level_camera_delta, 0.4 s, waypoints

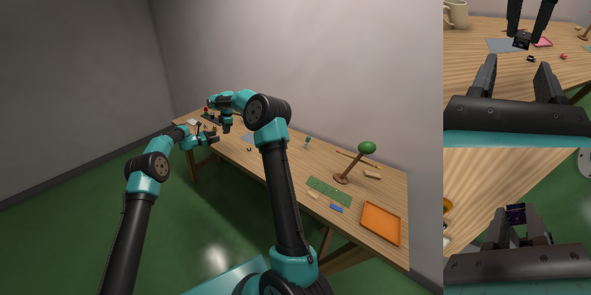R 28 504 763, 0 100 0, 20 0 -98, 25. L -36 540 744, 93 0 37, 37 -1 -93, 54. Camera 660, 0 65 76, 100 0 0

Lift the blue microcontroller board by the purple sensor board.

R483495499500481500475 L500500500
